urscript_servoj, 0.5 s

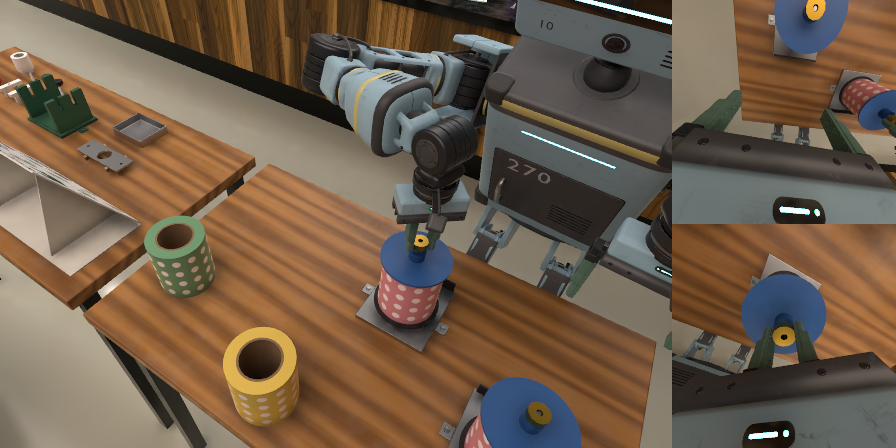R joints 132 34 -93 110 -74 91 -149, 439 -123 210, 0 0 -100, 70 -71 0, 27. L joints 147 36 -98 97 -62 98 -119, 468 174 316, 0 0 -100, 0 -100 0, 110. Torso joints 430. Base. Camera 948 73 793, -56 -42 -72, -62 78 3
servoj([2.3062, 0.5936, -1.6271, 1.9242, -1.2891, 1.5934, -2.5956]) # right
rq_move(192) # right
servoj([2.5681, 0.6342, -1.7105, 1.6981, -1.0850, 1.7170, -2.0740]) # left
rq_move(0) # left
set_torso([0.430])
set_base([0.000, 0.000, 0.0000])

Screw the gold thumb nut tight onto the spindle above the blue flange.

servoj([2.3682, 0.5899, -1.7027, 1.9265, -1.2586, 1.5344, -1.9386]) # right
rq_move(204) # right
servoj([2.5745, 0.6332, -1.7075, 1.6945, -1.0825, 1.7220, -2.0746]) # left
set_torso([0.428])
